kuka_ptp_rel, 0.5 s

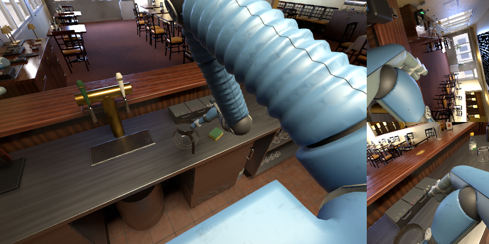R joints 114 -8 -26 126 -2 63 93, 670 -453 285, 67 32 -67, 43 -90 0, 154, tips 26 -17 196, 37 167 198, 7 168 200, -22 168 194. L joints 147 46 17 135 -14 51 69, 712 227 654, 65 -76 11, -73 -57 38, 154, tips 26 17 196, 37 -167 199, 7 -168 200, -22 -169 194. Torso joints 578. Camera 98 -37 850, 67 -34 -65, -45 -89 0

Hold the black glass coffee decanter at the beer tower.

R: PTP_REL {A1 -4.15, A2 -0.76, A3 1.46, A4 -5.14, A5 3.69, A6 -2.11, A7 -0.99}
L: PTP_REL {A1 0.24, A2 0.02, A3 -0.06, A4 0.08, A5 0.12, A6 -0.08, A7 -0.04}
SET_torso({t1 -1.1})
